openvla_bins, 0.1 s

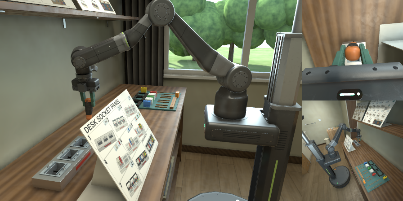R -287 15 1042, 3 90 44, 98 6 -19, 32. Base. Camera 541, 0 -95 -32

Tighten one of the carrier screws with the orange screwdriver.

127 129 123 123 128 129 67 128 128 128
